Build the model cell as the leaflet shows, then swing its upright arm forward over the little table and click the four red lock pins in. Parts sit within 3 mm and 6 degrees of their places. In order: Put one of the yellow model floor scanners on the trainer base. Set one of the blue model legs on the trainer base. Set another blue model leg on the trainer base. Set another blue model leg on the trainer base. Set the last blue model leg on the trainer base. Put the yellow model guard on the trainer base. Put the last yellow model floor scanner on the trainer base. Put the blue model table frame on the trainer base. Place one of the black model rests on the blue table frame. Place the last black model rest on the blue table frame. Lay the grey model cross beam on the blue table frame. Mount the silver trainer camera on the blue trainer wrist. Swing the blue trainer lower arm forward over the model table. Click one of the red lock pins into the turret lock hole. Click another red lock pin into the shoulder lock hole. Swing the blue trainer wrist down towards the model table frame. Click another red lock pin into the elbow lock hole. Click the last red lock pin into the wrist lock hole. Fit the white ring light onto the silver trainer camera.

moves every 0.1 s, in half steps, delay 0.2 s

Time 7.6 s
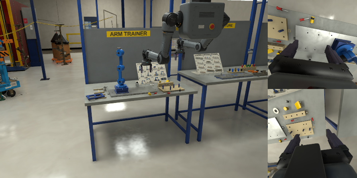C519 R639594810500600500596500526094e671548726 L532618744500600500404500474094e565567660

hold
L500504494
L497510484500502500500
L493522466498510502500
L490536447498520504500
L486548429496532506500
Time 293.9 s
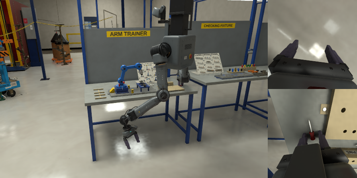C519 R646678804501600497412500453040e632628717 L497722556535591476430508429094e555627584

hold
hold
hold
hold
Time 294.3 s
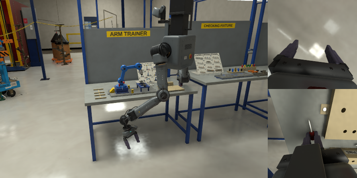C519 R647678804501600497412500453016e632628717 L497722556535591476430508429094e555627584

hold
R500490500
R500478500
R502460502504500500500e498502498
R502444502510500499500
R500428506524500498500
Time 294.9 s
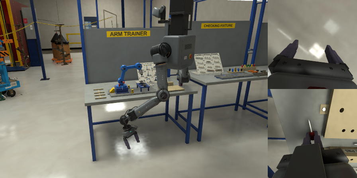C519 R646675804501600497412500453016e633628717 L497722556535591476430508429094e555627584

R501418510538498497500
R501416512548498496500
R501416512550500494500
R499420510542500495500
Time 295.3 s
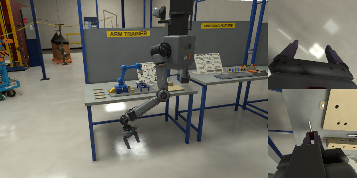C519 R647658806503598519412512453016e629630708 L497722556535591476430508429094e555627584

R501428508532500497500
R502450506518500499500
R500470504
R500486502
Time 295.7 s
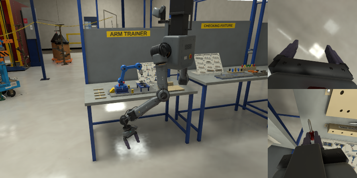C519 R647641808505589546413526459016e624630703 L497722555535591476430508429094e555627584

hold
hold
hold
R500500500
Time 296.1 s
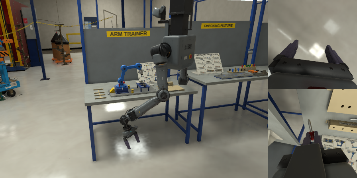C519 R647639808506588547413527459016e625630703 L497722556535591476430508429094e555627584

hold
B496497507
B490492519
B483486532
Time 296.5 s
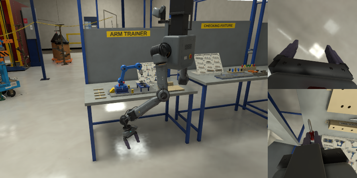C519 R646639808505588547413527459016e625630703 L498722555535591476430508429094e556627584

B477480544
B472475555
B468471564
B465468570
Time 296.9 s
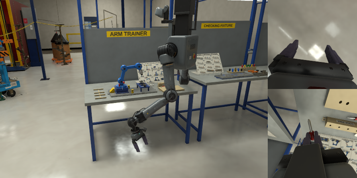C519 R639639813500588547418527450016e628630706 L519722545537591480438508422094e570627581

B463466573
B463466574
B464467573
B465469570
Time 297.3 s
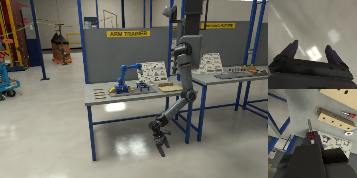C519 R622639821489588546433527431016e638630716 L570722533541591490459508409094e614627580

B468471563
B473475554
B478480544
B484486532
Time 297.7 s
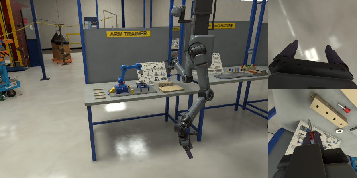C519 R608639825482588543446527421016e642630723 L608722531542591497475508403094e639627584

B490492519
hold
hold
hold
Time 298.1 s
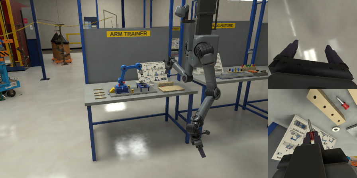C519 R601639826478588541453527416016e643630727 L625722533542591501484508402094e656627590

hold
hold
hold
hold
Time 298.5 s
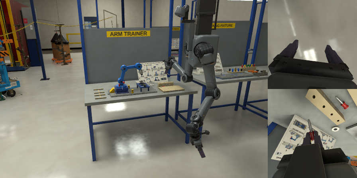C519 R601639825478588541452527416016e643630727 L624722533542591500483508402094e655627590

R493504489500498500500
R486506475500496498500
R474512454500490496500
R463516435500484496500
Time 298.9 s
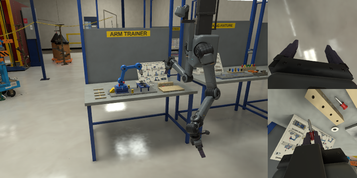C519 R599639823478588541454527416016e645630726 L624722533542591500483508402094e655627590

R449516420500478496500
R441516414502472494500
R437512413501466492500
R435508415499464492500
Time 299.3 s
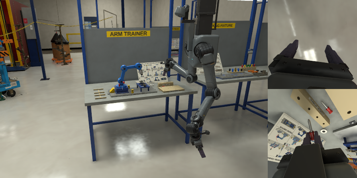C519 R589643806475589538469530410016e657629722 L624722533542591500483508402094e655627590

R429504415502462494500e511498513
R427502416502460494500
R427498418501458492500
R425494420504458494500
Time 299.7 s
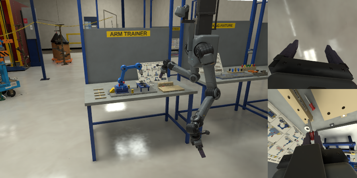C519 R574644787471590532497532405016e662628727 L624722533542591500483508402094e655627590

R422492422504456494500
R420490424504454494500
R418486424504452496500
R420484426506452498500
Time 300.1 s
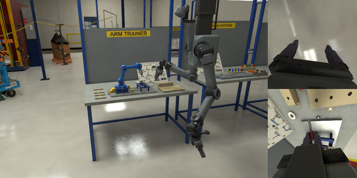C519 R560643772467591525526534410016e659629732 L625722533542591500483508402094e655627590

R418482428506454498500
R418480432506454498500
R416478432506452500500e422496474
R415474435508454501500e422490472
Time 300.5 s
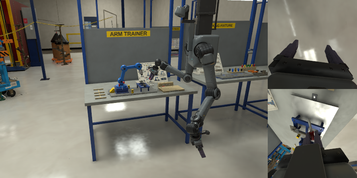C519 R540639754462591515560537429016e641630731 L625722533542591500483508402094e655627590

R415472437508454501500e420486476
R415468441508454501500e420482476
R413466445508456503500e420478476
R412462449508458503500e420472478
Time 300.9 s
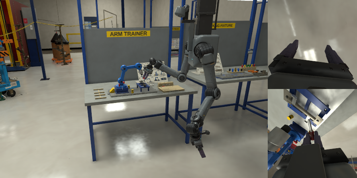C519 R524634741458590508579540453016e628628727 L625722533542591500483508402094e655627590

R412460451508460505500e418466480
R412456455510462505500
R411454463510462505500
R409450467508464505500
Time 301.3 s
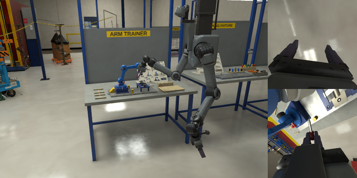C519 R504626730454589500588545483016e610622722 L624722533542591500483508402094e655627590

R410446475507468507500
R413446485507470507500
R420448500506474506500
R431454514506482504500
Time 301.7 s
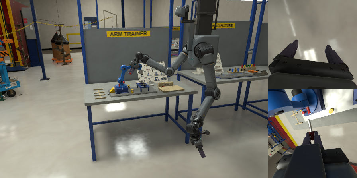C519 R485615723452587493587549509016e592610721 L624722533542591500483508402094e655627590

R452468522504490504500
R474482520500494502500
R491494513
R498498504
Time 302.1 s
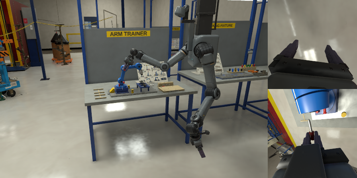C519 R471606726451586490583550523016e578597724 L624722533542591500483508402094e655627590

hold
hold
R500502502502502502500
R500502502504504502500
R500502502504504502500
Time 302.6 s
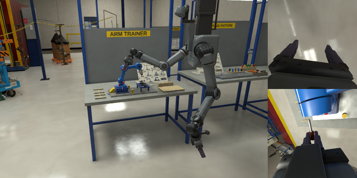C519 R471606727450586490583551522016e578597724 L624722533542591500483508402094e655627590

R498502502504504502500
R496502506
R497500512
R495498518
